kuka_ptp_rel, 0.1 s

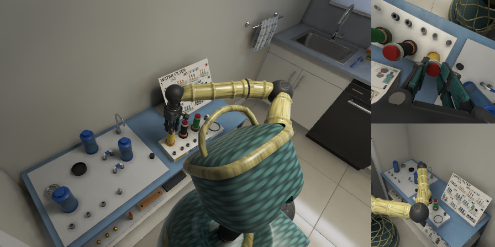R joints 105 48 78 120 99 85 -129, 627 -147 161, 0 0 -100, -34 94 0, 29. Torso joints 552. Camera -1 203 986, 56 -39 -73, -46 -88 11

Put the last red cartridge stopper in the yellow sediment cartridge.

PTP_REL {A1 -0.03, A2 -0.04, A3 -0.01, A4 -0.04, A5 -0.01, A6 -0.05, A7 0.00}
GRIP(46.2)
